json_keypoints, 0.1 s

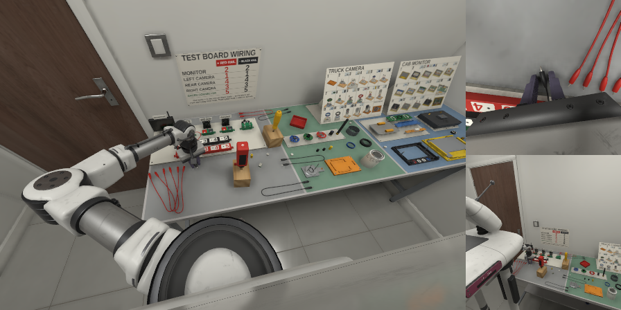R 712 77 12, 0 0 -100, -38 92 0, 22. Base. Head -11 52. Camera 243 -15 654, 60 -12 -79, -20 -98 0
{"arm": {"points": [711.9, 77.4, 132.1, 720.4, 57.8, 12.1, 704.3, 96.9, 12.0]}, "base": [0.0, 0.0, 0.000], "head": [-0.199, 0.912]}

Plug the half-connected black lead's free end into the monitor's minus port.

{"arm": {"points": [712.1, 78.4, 132.1, 716.4, 68.8, 12.1, 708.7, 87.5, 12.1]}, "head": [-0.198, 0.911]}
